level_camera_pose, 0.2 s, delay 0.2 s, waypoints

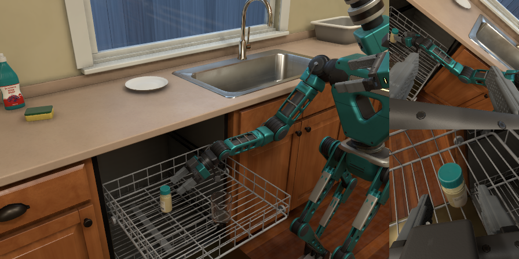R -84 758 1057, -79 52 -32, -38 0 93, 66. L 404 289 885, -65 36 67, 56 -36 74, 94. Camera 859, -1 45 90, 100 3 0
R479690514421552468462500593066 L601572471435536567556464574094

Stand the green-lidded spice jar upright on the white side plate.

R469695510422553467462500592066
